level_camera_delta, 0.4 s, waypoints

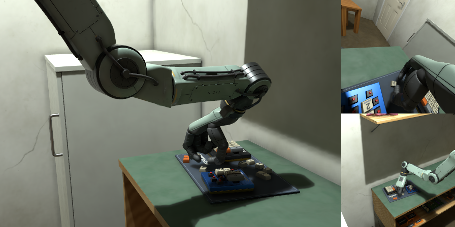R 85 369 971, 0 100 0, -76 0 65, 9, tips 22 36 129, 23 77 131, 8 52 89, -13 48 79. Camera 394, 0 23 97, 100 2 0

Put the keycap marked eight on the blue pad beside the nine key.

R494514497500500500499t500499500i500500500m500500499r500500500
